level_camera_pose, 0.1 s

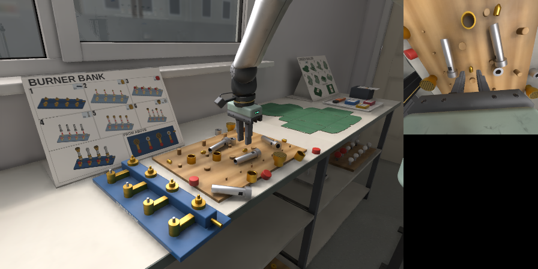R 142 299 739, 9 99 6, -55 0 84, 26. Base. Camera 358, 0 36 93, 100 -1 0
R536575435509599506445500584026 B500500500

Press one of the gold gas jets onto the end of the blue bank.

R535578435509599506446500584026
